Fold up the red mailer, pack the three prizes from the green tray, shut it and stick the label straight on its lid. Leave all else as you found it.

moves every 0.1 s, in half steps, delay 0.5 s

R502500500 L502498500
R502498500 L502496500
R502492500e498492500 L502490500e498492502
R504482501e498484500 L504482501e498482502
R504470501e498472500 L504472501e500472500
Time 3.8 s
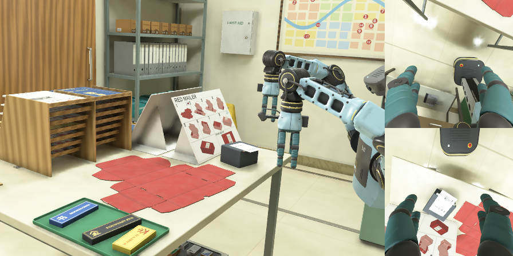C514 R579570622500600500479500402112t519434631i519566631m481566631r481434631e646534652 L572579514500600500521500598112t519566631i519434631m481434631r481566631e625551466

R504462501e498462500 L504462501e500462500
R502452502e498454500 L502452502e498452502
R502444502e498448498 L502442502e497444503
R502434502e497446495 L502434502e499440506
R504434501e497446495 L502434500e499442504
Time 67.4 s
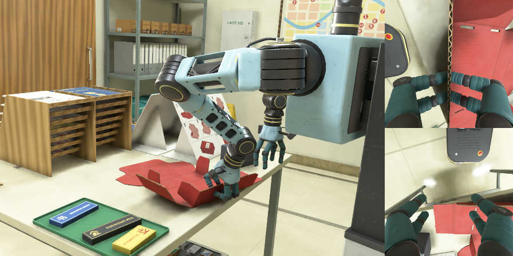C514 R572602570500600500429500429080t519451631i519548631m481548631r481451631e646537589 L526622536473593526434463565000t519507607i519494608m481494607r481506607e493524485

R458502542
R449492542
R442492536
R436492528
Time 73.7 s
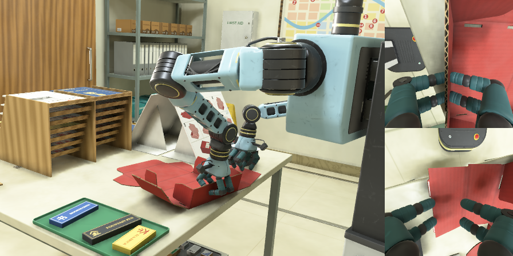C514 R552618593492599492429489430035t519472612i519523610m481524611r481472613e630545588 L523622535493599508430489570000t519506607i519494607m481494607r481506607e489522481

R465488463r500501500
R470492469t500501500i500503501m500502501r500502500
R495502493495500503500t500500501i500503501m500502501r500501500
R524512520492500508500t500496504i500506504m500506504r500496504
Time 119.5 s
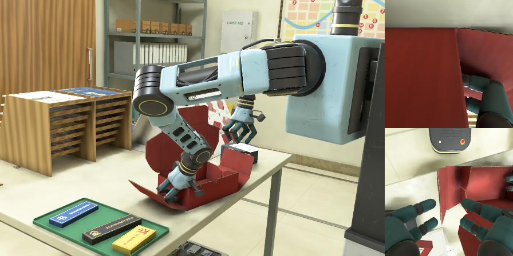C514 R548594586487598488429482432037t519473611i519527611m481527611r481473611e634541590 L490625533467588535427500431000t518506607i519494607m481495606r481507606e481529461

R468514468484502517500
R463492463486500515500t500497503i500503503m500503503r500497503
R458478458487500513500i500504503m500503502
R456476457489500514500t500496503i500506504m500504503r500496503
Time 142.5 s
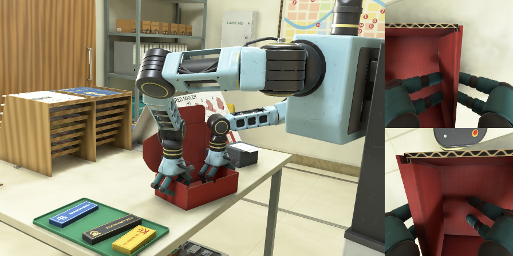C514 R528625567504600505428506431061t519462620i519539620m481540620r481462620e599553575 L490622531502600502428502431015t519516607i519485607m481484607r481515607e483520470

Rm500501501 Lt500495496i500510493
Ri500503502 Lm500510493r500490492
Rm500500501 Lt500494495i500510493m500511492r500489491
Ri500502502
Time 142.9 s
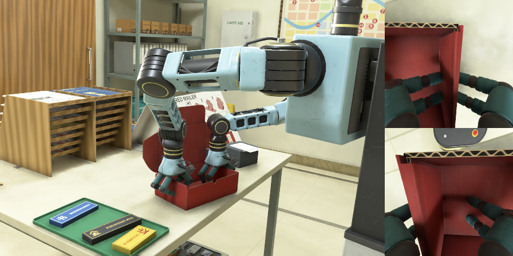C514 R528625567504600505428506431061t519462620i519539620m481539620r481462620e599553575 L490622531501600501428502431013t519515606i519485607m481485607r481515607e483520471

Lt500494495i500511492m500511491r500488490
Lt500494495m500512491
Rm500500501 Lt500493494i500512491
Lm500512490r500488489
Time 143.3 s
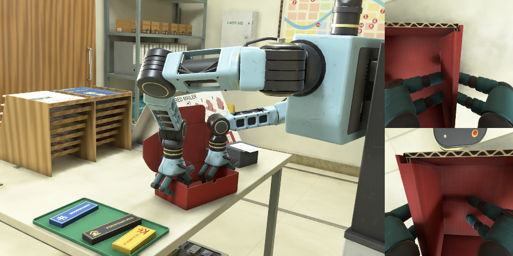C514 R528625566504600504428506431061t519462620i519539621m481539620r481462620e599553575 L490622531501600501428502431012t519514606i519486606m481486606r481514606e483520471

Lm500512491r500488490
Rm500500501 L500504500t500497497i500507495m500508495r500492494
L500514500500500502500t500499498i500504497m500504496r500495496
L502524500t500500499i500502499m500502498r500497498e505524503
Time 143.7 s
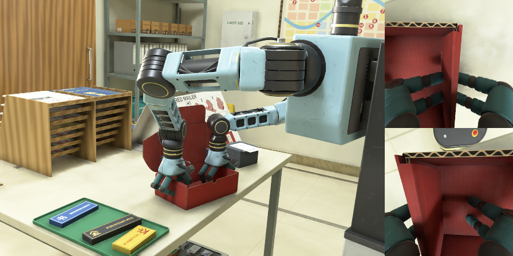C514 R528625566504600505428506431060t519462620i519538620m481539621r481462620e599553575 L490622531501600501428501430011t519514606i519487606m481486606r481513606e483520471

L502532498t500501500i500499500m500501499r500499499e507532506
Rm500499501 L500532498t500501500i500498501m500499501r500500501e506532501
L500528498498502502500i500497502m500498502r500501501e507524506
Ri500502502 Lm500498502r500501501
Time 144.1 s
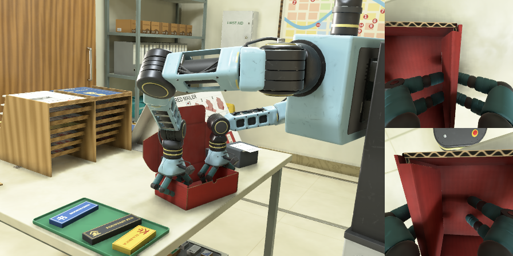C514 R528625566504600505428506431060t519462620i519538621m481539621r481462620e599553575 L490623531501600501428502430011t519514606i519487606m481486606r481513606e483520471

Lt500501500m500499502
L500504498500500500500r500500501
Rm500499500 Lr500500501
Lt500499500i500503499m500503499r500498500
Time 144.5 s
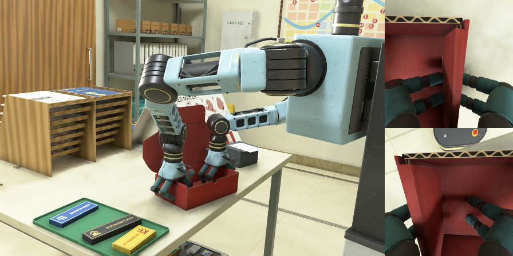C514 R528625566504600505427506431060t519462620i519538621m481539621r481462620e599553575 L490626531500600501428501430015t519516607i519485606m481485606r481515606e484524471

Lt500496498i500507496m500508495r500493496
Lt500494497i500510494m500510493r500490494
Rm500498500
Lt500493496i500510494m500510494r500490494
Lt500494497i500509495m500509495r500491495
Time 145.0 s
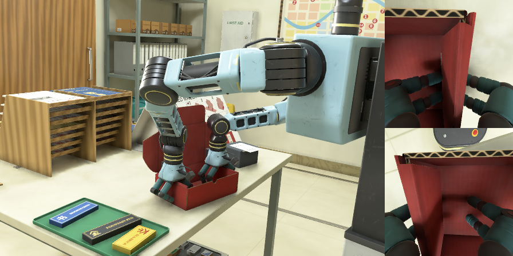C514 R528625566504600505428506431060t519462620i519538621m481539621r481462620e599553575 L490627531500600500428500431017t519517607i519484607m481483607r481516607e484524471

hold
Rm500499501 Lr500492496
hold
L504500501t500498499i500505497m500506497r500495498
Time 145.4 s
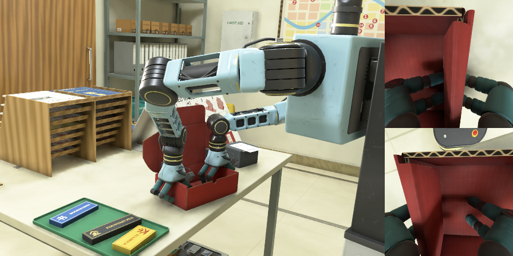C514 R527625566505600505428506431060t519462620i519538620m481538620r481462620e599553575 L489628531500600500428500430009t519513606i519487606m481487606r481513605e484525471

L504502501498500502500t500499500i500503498m500504498r500497499
L504506501497500503500i500502499m500502499r500498500
L504512501t500499500i500501499m500501499r500499500
L502518500497500503500t500501500i500500499
L502522500m500500499r500500501
L502524500i500499501m500500501
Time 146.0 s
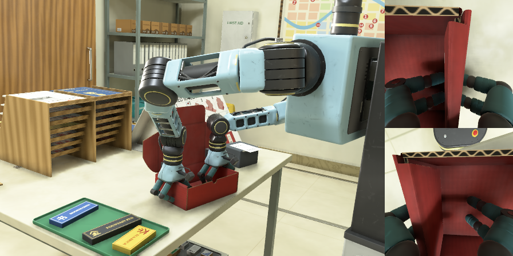C514 R527625566505600505428507431059t519462620i519538620m481538620r481462620e599553575 L489627531500600500428500431008t519513606i519488606m481488607r481512606e484525471

L502526500495500503500m500500501
L502526498t500500501
L502526498493500505500
L502526498
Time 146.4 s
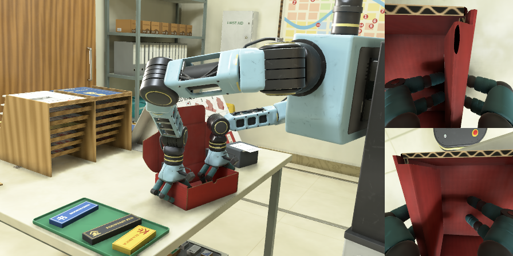C514 R528625566505600505427507431060t519462620i519538620m481538620r481462620e599553575 L489628531498600499428498431010t519514607i519488606m481488606r481513606e485525472

Rm500498500 Lm500499501e507520504
Lm500499501
hold
hold
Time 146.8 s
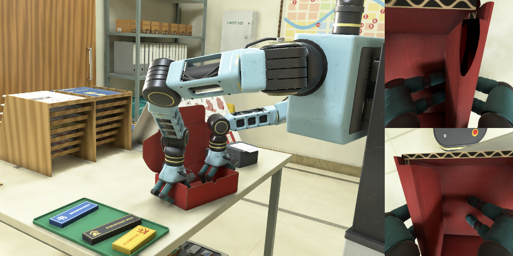C514 R528625566504600505427507432060t519462620i519538620m481539621r481462620e598553575 L490629531496600497428495430012t519515607i519487607m481487607r481515607e486526474

hold
hold
Rm500498500
hold
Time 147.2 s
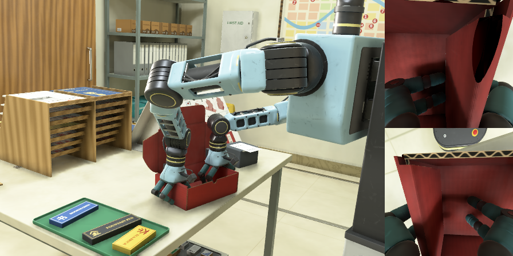C514 R528625566504600505427507432060t519462620i519538620m481539621r481462620e598553575 L490629531494600496428493431012t519516608i519488605m481488605r481516608e486527475

hold
L501512496503502497500
L501504496506502493500
L500496498509500490500
L500488498509500490500
Ri500501502 L500488498
Rm500500501
L502496498503500497500t500497499i500502499m500502499r500496498
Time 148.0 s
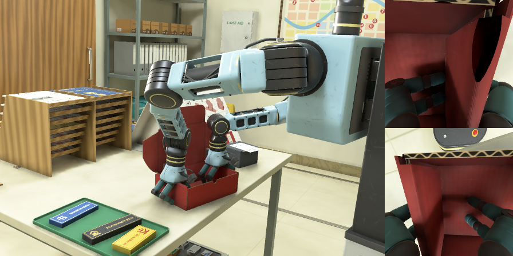C514 R528625566505600505427507432060t519462620i519539620m481537620r481462620e598553575 L490629531495600496428494431012t519516608i519487605m481488606r481516608e486527474

L502498500m500503499
Rm500501500 Li500503499
Rm500502500 Lm500503499
Rm500502501 Lt500497498i500504497m500504497r500495497
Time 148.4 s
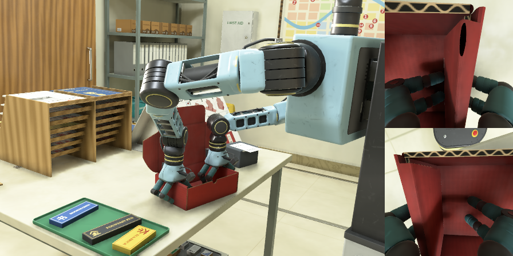C514 R528625566505600504428507431060t519462620i519538620m481537620r481462620e599553575 L490628531499600499428499431013t519516608i519486607m481486607r481515608e484526471

Ri500502503 Lt500494496i500508494m500508494r500490494
Rm500503501 Lt500492495i500511492m500511492r500487491
Li500509494
Lt500493496r500489492
